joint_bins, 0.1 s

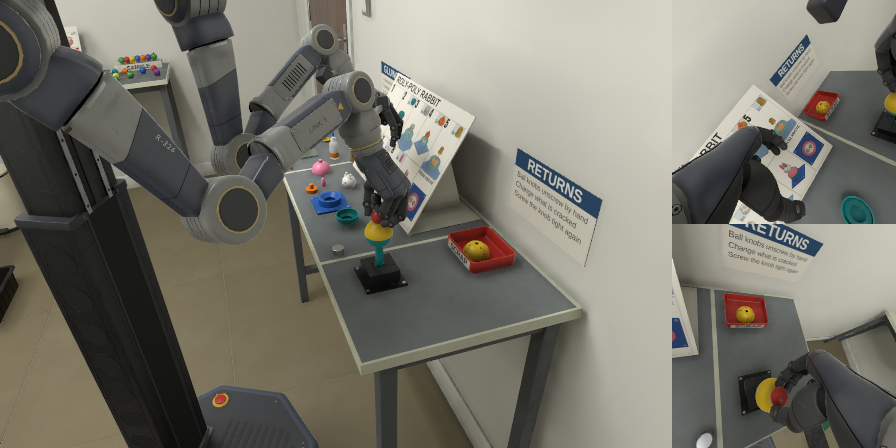R joints -32 40 -33 67 2 -98 76, 418 138 154, -29 9 -95, 91 -28 -31, 22, tips 15 27 125, 24 64 126, 7 64 126, -10 40 66, -21 39 60. L joints -25 16 77 117 14 -96 -49, 376 376 209, 0 0 -100, -100 -4 0, 74, tips 15 -2 124, 24 -91 125, 7 -91 125, -10 -40 66, -21 -39 59. Torso joints 725. Base. Camera 525 -624 613, -21 82 -53, 98 20 -7

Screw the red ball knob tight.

128 128 128 127 128 128 129 18 128 129 127 128 128 128 128 129 128 128 128 128 128 128 128 128 128 128 128 128 128 128 197 128 128 128 128 128 128 128 128 128 128 128 128 128 128 128 128 128 128 128
